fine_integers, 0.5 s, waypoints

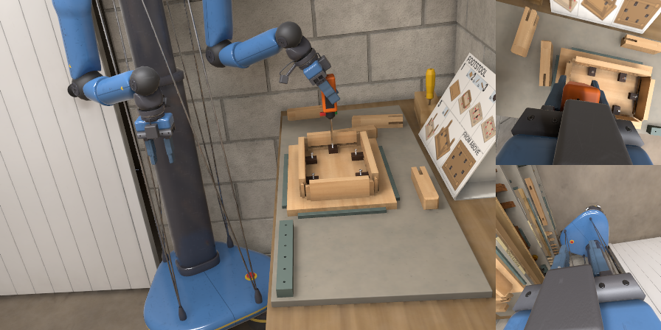R 305 -135 167, 1 0 -100, -50 -87 0, 40. L 364 392 223, 25 44 -86, 87 -50 0, 46. Base. Camera 1602 -407 753, -83 33 -44, 43 89 -13
30463,-13483,16667,-30326,8100,-81,3994,36366,39232,22328,-24203,-14074,-6643,4615,0,0,0

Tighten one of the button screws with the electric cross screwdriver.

30563,-13432,16671,-30338,8104,-68,3994,36469,39259,21508,-24334,-13936,-6543,3643,-50,43,-4
